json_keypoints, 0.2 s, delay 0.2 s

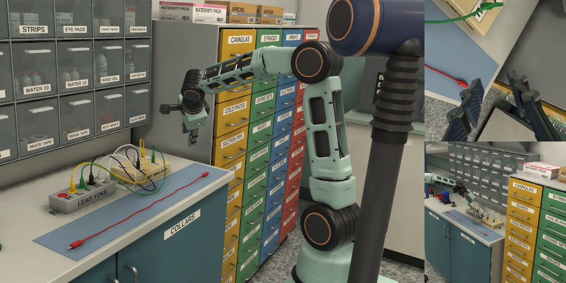R 583 -189 1046, 45 -55 -70, 69 -28 67, 39. Base. Camera -214 887 1431, 52 -80 -29, -83 -56 6
{"arm": {"points": [529.0, -122.6, 1130.3, 563.1, -180.2, 1026.5, 603.7, -196.8, 1065.7]}, "base": [0.0, 0.0, 0.000]}

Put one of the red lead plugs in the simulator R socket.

{"arm": {"points": [534.8, -119.2, 1086.9, 535.3, -201.6, 994.8, 590.3, -203.5, 1015.6]}, "base": [0.1, 0.0, 0.000]}
